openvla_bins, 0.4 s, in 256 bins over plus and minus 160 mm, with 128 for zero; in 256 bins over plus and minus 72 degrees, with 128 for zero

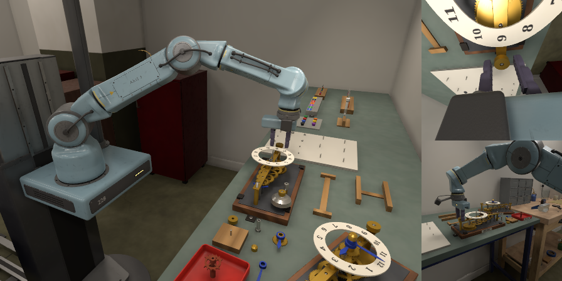R 240 10 876, 1 92 40, -94 -13 31, 34. Base. Camera 461, 0 -91 -41

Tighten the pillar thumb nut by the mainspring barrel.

127 124 137 127 47 93 122 128 128 128
